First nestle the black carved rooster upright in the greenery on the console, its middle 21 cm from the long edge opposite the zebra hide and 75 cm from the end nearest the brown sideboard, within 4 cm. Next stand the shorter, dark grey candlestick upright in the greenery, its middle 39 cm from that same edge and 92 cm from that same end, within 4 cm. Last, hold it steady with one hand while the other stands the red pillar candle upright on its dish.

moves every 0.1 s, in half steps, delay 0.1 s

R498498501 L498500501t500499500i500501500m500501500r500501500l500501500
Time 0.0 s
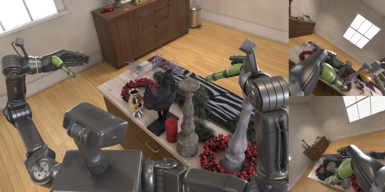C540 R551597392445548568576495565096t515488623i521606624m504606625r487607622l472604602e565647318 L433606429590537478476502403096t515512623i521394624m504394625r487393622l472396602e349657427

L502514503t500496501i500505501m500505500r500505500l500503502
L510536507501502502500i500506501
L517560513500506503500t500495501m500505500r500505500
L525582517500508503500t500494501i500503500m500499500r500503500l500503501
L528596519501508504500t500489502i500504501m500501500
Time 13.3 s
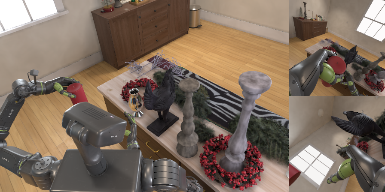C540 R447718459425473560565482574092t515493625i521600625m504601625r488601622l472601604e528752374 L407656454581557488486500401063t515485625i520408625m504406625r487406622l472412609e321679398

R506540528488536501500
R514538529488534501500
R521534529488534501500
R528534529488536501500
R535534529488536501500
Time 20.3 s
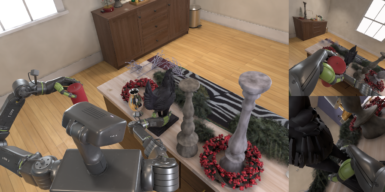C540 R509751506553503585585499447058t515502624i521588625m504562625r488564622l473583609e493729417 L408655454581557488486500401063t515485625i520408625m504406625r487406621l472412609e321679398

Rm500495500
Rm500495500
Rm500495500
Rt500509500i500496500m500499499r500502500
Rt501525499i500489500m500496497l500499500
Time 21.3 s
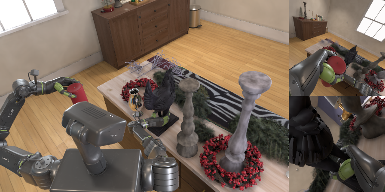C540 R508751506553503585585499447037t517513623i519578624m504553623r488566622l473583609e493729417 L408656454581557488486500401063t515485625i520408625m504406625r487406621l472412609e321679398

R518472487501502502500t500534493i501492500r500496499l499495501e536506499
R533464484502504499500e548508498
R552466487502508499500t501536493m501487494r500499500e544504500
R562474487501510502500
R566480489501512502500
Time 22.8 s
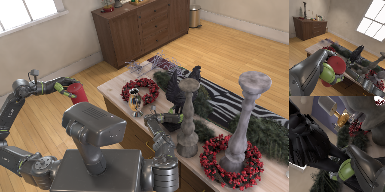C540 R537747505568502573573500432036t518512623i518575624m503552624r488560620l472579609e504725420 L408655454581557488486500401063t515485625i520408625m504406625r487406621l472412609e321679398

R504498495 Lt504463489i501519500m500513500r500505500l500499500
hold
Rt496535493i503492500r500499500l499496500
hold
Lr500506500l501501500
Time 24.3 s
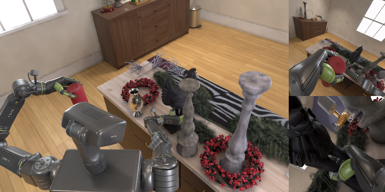C540 R536750505567501574574500433036t517512623i521574624m505552624r488560621l472578608e500724421 L408655454581557488486500401063t516485625i521408625m504406626r487406621l473412609e321679398

R506488498498500501500i501494500m500489495l500495500
hold
L500494493
hold
hold
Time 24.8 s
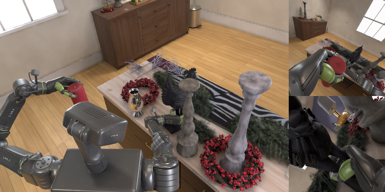C540 R537750505567500574574500433037t515511623i521574624m505552624r488559620l472578608e502725420 L408655454581557488486500401063t516485625i521408625m504406626r487406621l473412609e321679398

R506492501495498504500
R510492503495494504500m500491497l501494501
R510494503497490502500
R508496504498488501500
R507496507498490501500
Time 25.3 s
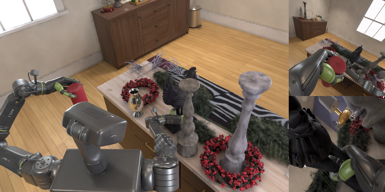C540 R538750506564502577577500436037t515511623i521574624m505553625r488559620l472579609e506727418 L408655454581557488486500401063t516485625i521408625m504406626r487406621l473412609e321679398

R506498505498492501500t497536493m500489496r500497499l501495500
R504498505498494501500
R501500502
R503498500m499488495l501494501
hold
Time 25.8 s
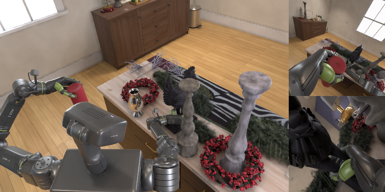C540 R538750507560501580580499440037t515511623i521574624m505553625r488559620l473579608e508729417 L408655454581557488486500401063t516485625i521408625m504406626r487406621l473412609e321679398

hold
Rt498536493m502489496l502495500
hold
R502492496500500500500
hold
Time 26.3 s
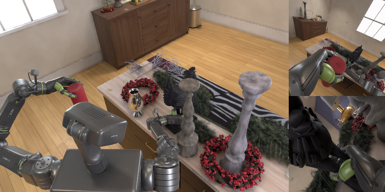C540 R538751507560501580580500440037t514511623i520574624m504553626r488559620l473579609e508729417 L408655454581557488486500401063t516485625i521408625m504406626r487406621l473412609e321679398

Rm501488494l500495501
hold
R501492494500500500500
hold
Rt499536493m501491497l501495500
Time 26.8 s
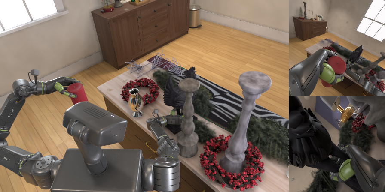C540 R538751506560499580580500440037t514511623i520574624m504552624r488559620l472580609e509730416 L408655454581557488486500401063t516485625i521408625m504406626r487406621l473412609e321679398

R502490499
R501492494500500500500
R501492494
Rm500489495r500497499l500494501
hold
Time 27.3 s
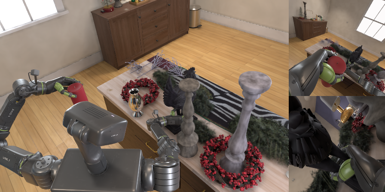C540 R538751506560498580580500440037t514511623i520574624m504553625r488559620l473579608e509730416 L408655454581557488486500401063t516485625i521408625m504406626r487406621l473412609e321679398

hold
Rt500536493m502491497l501495500
R500496497t500521498i501496500m501495498r500499500l501497500
Rt500502500i500499500m500499500r501500500l501500500
Rt500498500i500502500m499502500r500502500l500502500
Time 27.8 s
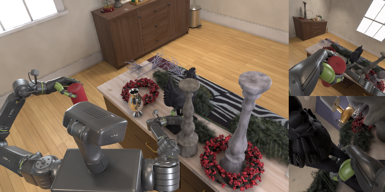C540 R538750506560498580580500440037t515511623i520574624m504553625r488558620l472579609e509730416 L408655454581557488486500401063t516485625i521408625m504406626r487406621l473412609e321679398

Rt500497500i501504500m499503500r500504500l500502500
Rt500493500i501509501m499515501r500515501l500509500
Rt501481500i502523501m498535500r499533502l500519496 Lt502463489i500519500r501507500l500499500
Rt502479498i503526499m501543499r499528502l500521494
Rt501484498i504521497m500529499r500517501l500510496
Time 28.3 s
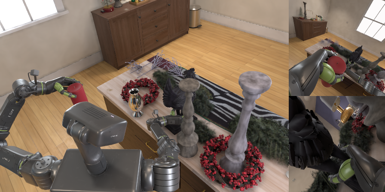C540 R538750506560498580580500440075t514496624i519594626m501577626r487582622l472594607e509730416 L408655454581557488486500401063t515485625i521409625m504406626r487406621l473411609e321679398

Rt500498500m503514499r501512499l500502499
Rt499506502i502505498
R496502491495500504500t500509502i500498501l501498501
R481502474494500505500i499492503
R467500455i498491503l500499501
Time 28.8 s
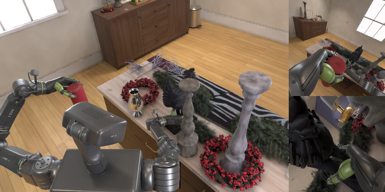C540 R537750505560501580580500440095t515493624i523608623m504599625r488599621l472599605e509730416 L408656454581557488486500401063t515485625i521409625m504406626r487406621l473411609e321679398

R454498432i499493502
R445494421l500501500e520540453
R442492416i500499500e516536457
R440486420500496500500e504536455
R437474427503492500500e489540447
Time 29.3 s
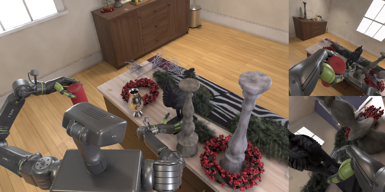C540 R523749486559503580580499441089t515495624i521599625m504599625r488599621l473599605e515741404 L408655454581557488486500401063t515485625i521409625m504406626r487406621l473411609e321679398

R435454438506486498500e479540444
R437434457508476497500e476536446
R442418471509470496500e484524457
R445410478511468495500
R449406480511470495500
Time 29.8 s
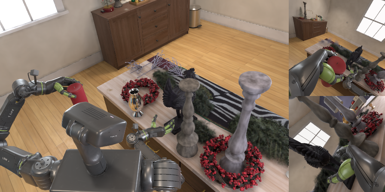C540 R507736475545499589589501455089t515495624i521599625m504599625r488599621l473599605e512750390 L408655454581557488486500401063t515485625i521409625m504406626r487406621l473411609e321679398

R455404478509472496500
R466402473508480497500e509492516
R481402467506488495500e506488523
R499404461505496496500e489494515
R516408454504506499500e471500508
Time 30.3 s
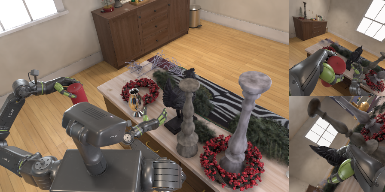C540 R495708468525491597597500475089t515495624i521599625m504599625r488599621l473599605e514749392 L408656454581557488486500401063t515485625i521409625m504406626r487406621l473411609e321679398

R531412451503516500500e469496515
R541420451502524499500e461494514
R549428452500528500500e463492517
R555432450498530501500e466488522
R558432451498530501500e473482532 Lt504463489i499519500m501512499r501507501
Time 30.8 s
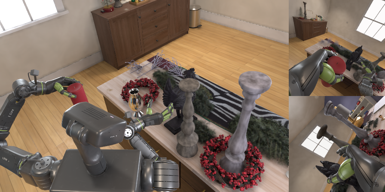C540 R504688456539491592592500461089t515495624i521599625m504599625r488599621l473599605e505748395 L408655454581557488486500401063t515485625i521409625m504406626r487406621l473411609e321679398

R558432451498530501500e485474541
R556432452501530502500e503462552
R555434453501530502500e513456555
R550442459498528501500e511460546 Li500519500r501506500
R538456467498520501500e506470533
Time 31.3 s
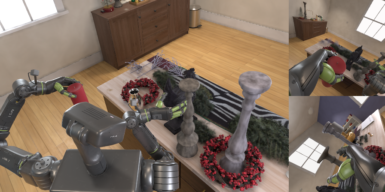C540 R521668442565493576576500435089t515495624i521599625m504599625r488599621l473599605e503740406 L408655454581557488486500401063t515485625i520408625m504406625r487406622l473411609e321679398

R524472478500512500500
R513486488
hold
hold
R500500497
R507500503t500512500i500489500m500489500r500489500l500491504
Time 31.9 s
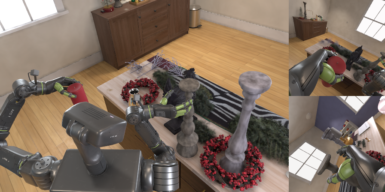C540 R526663439570494571571500429089t515495624i521599625m504599625r488599621l473599605e504736411 L408655454581557488486500401063t515485625i520408625m504406625r487406621l473411609e321679398

R521500515t500513500i500488500m500487500r500487500l500489504
R535500524500502500500t500512500i500488500m500488500
R542500531t500508500i500497500m500497500r500495500
R545498534t500502500i500498500m500498500
R541498532i500499500
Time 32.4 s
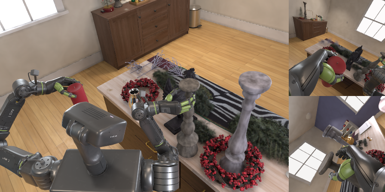C540 R533664445571494570570500429062t515509624i521587625m504586625r488586621l473588609e508736411 L408655454581557488486500401063t515485625i520408625m504406625r487406621l473411609e321679398

R537498530
R535498529e524494502
R532498527e522492504
R528498522
R521498515
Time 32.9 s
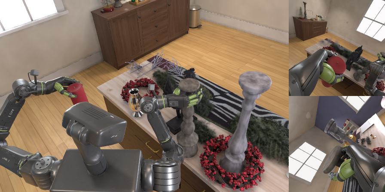C540 R542664454571493570570500429062t515509624i521586625m504585625r488586621l473588609e514734411 L408655454581557488486500401063t515485625i520408625m504406625r487406621l473411609e321679398

R511498505
hold
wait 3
R502500496
hold
hold
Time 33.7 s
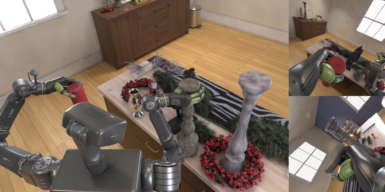C540 R544664456571494570570500429062t515509624i521586625m504585625r488586621l473588609e515734412 L408655454581557488486500401063t515485625i520408625m504406625r487406621l473411609e321679398

hold
Rt500505500i500495500m500495500r500495500l500495500
hold
Ri500495500m500495500r500495500
Rt499504500i500495500m500495500r500495500l500496500
Rt499504500i500495500m500495500r500495500l500496500
Rt500504500i500495500m500495500r500495500l500496500 Lt502463489i501519500m500512499r500506500
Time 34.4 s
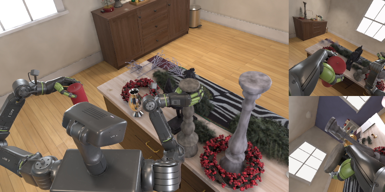C540 R544664456571494570570500429051t515514624i521580625m504579625r488580621l473582609e515734412 L408655454581557488486500401063t515485625i520408625m504406625r487406621l473411609e321679398

Rt500504500i500495500m500496500r500495500l500496500
Rt500504500i500495500m500496500r500495500l500496500
Rt500504500i500495500m500496500r500495500l500496500
Rt500504500i500495500m500496500r500495500l500496500
Rt500504500i500495500m500496500r500495500l500496500
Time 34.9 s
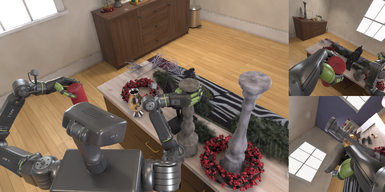C540 R544664456571494570570500429037t515520624i521572626m504572625r488572621l473575609e515734412 L408655454581557488486500401063t515485624i521409625m504406625r487406621l473411609e321679398

Rt500504500i500494500m500496500r500495500l500496500
Rt500504500i500494500m500496500r500495500l500496500
Rt500504500i500494500m500496500r500495500l500495500
Rt500505500i500494500m500496500r500495500l500495500
Rt500505500i500494500m500496500r500495500l500495500
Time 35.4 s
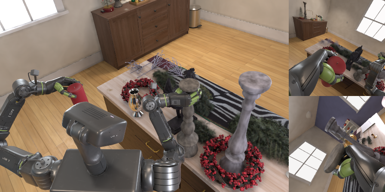C540 R544664456571494570570500429024t515525624i521563626m504566625r488564622l473569609e515734412 L408655454581557488486500401063t515485624i521409625m504406625r487406621l473411609e321679398

Rt500505500i500494500m500496500r500495500l500495500
Rt500505500i500494500m500496500r500495500l500495500
Rt500505500i500494500m500496500r500495500l500495500
Rt500505500i500494499m500496500r500495500l500494500
Rt500505500m500496500r500495500l500494500
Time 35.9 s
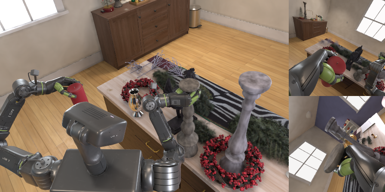C540 R544664456571494570570500429010t515533624i521554626m504560625r488557622l473561609e515734412 L408655454581557488486500401063t515485624i521409625m504406625r487406621l473411609e321679398

Rt500505500i500499500m500496500r500496500l500494500
Rt500505500m500495500
Rt499500500m500495500
Rm500495500
Rt501513496i499491497m500499499r500496500l500496500
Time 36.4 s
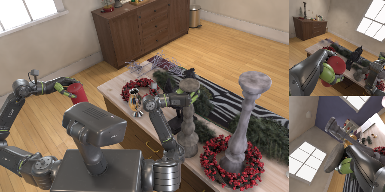C540 R544664456571494570570500429001t515537625i521553626m504553625r488551622l472554610e515734412 L408655454581557488486500401063t515485624i521409625m504406625r487406621l473411609e321679398

Rt503527489i498485494m500497497 Lt504463489
Rt505536481i498480490m500494495l501496499
Rt505533482l502496498
Rt505530484i499480490
R505488496t505528485m501496498
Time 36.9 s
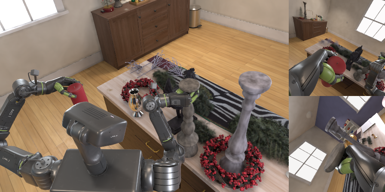C540 R544664456571494570570499429000t515544622i521551625m504549622r488548622l472551609e515734412 L408655454581557488486500401063t515485625i521409625m504406625r487406621l473411609e321679398

R507464500501504502500l500499500
R512436503503510500500i497480490
R516410505501514502500i497479489e498424558
R520396508500516503500t506526486l500499500e502410560
R523392511498514501500e501404556
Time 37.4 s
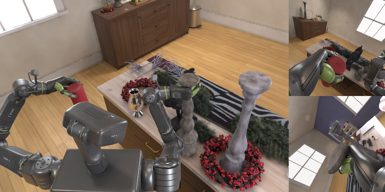C540 R546653457575493565566500424000t514546622i521551625m505550623r488547622l473549609e515724419 L408655454581557488486500401063t515485625i521409625m504406625r487406621l473411609e321679398

R532402521498512501500e504410544
R547418535i498478489e509422530
R562440549501498502500l500499500e517440517
R574470558501490502500e524466505
R577494563498486501500t506525487e526484498
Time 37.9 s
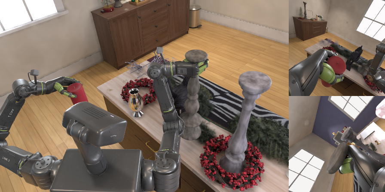C540 R556630466580493559559500419000t514546622i521551625m505550623r488547622l473548609e517703429 L408655454581557488486500401063t515485625i521409625m504406625r487406621l473411609e321679398

R577506565498482501500e535490494
R575510567498482501500e541488492
R577510565500482503500
R577510565500482503500
R574512565498480501500l501499499
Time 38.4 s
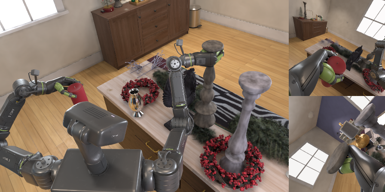C540 R577632485571493570570500429000t514546622i521551625m505550623r488547622l473548609e527699428 L408655454581557488486500401063t515485625i521409625m504406625r487406621l473411609e321679398

R572514562498482501500
R571518557500484503500t507525487
R566526551501486502500l499500500
R559538541500490500500
R550548528498494501500
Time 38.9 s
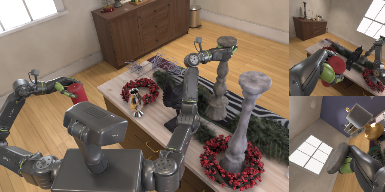C540 R596638503560493580580500440000t514546622i521551625m505550623r488547622l474547608e533694427 L408655454581557488486500401063t515485625i521409625m504406625r487406621l473411609e321679398

R541556515i497477488
R530558508498500501500e517514490
R524554505498502501500t507524488
R517542500
R506528498497500502500l501499500
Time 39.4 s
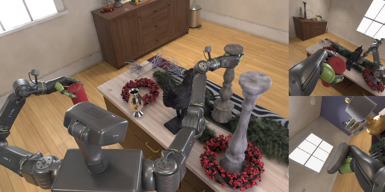C540 R607654509559492581581500441000t515546622i522550625m505550623r488547622l473547608e538698424 L409655454581557488486500401063t515485625i521409625m504406625r487406621l473411609e321679398

R499514496495500504500
R496502495
hold
hold
hold
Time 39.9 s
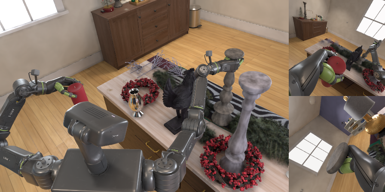C540 R608659509559493581581500441000t515545622i522550625m505550623r488547622l473547608e538700423 L408655454581557488486500401063t515485625i521409625m504406625r487406621l473411609e321679398

hold
hold
R496492495i497477488
Rt507524488
R496492495
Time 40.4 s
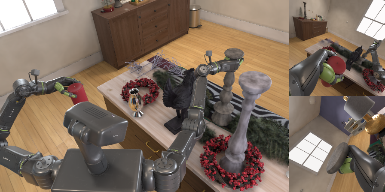C540 R607659509559493581581500441000t515545622i522550625m505550623r488547622l473547608e538700423 L408655454581557488486500401063t515485625i521409625m504406625r487406621l473411609e321679398

Rt508524488
hold
hold
R498498497l500499500
R498504497
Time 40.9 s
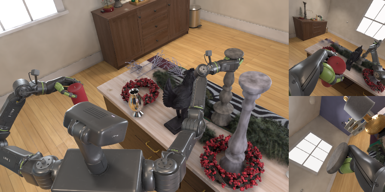C540 R607659509559494581581500441000t515545622i521551625m505550623r488547622l473547608e538700423 L408655454581557488486500401063t515485625i521409625m504406625r487406621l473411609e321679398

R499506496
R499504496
R499504496
R499506496
R499508496t508523489
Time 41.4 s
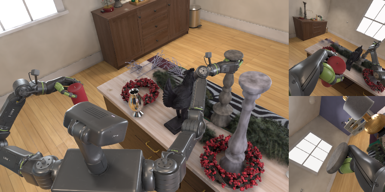C540 R607661509559493581581500441000t515545622i521551625m505550623r488547622l473546608e538702423 L408655454581557488486500401063t515485625i521409625m504406625r487406621l473411609e321679398

R500494497l500499499
R502492499
hold
hold
Rl499500500
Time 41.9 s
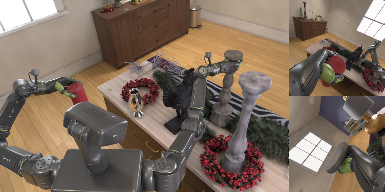C540 R607662509559494581581500441000t515545622i521550625m505550623r488547622l474546608e538701423 L408655454581557488486500401063t515485625i521409625m504406625r487406621l473411609e321679398

hold
R498496494502500499500t506516494i498484493m500497499
Rt501504499i500496499m500499500l500499500
R496498495t500498500i500501500m500502500r500502500l500501500
R496502495t499497500i499504500m500504500r500504500l500503500
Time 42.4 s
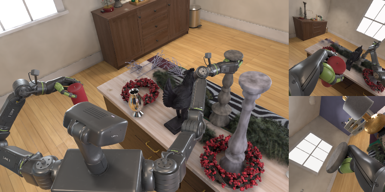C540 R607661509559492581581500441000t516544623i523551626m505550623r488547622l473546608e538702423 L408655454581557488486500401063t515485625i521409625m504406625r487406621l473411609e321679398

R496502495t499494500i500507499m500508500r500510500l499506500
R495504494t500479500i499524498m500516501r500523500l498526501
R495504494t500469500i499529496m500519502r500522501l497526502
R496506495t501478501i499520499m500515502r500514500l499521502
R498504497t500491500i500507500m499512501r500510500l500512500
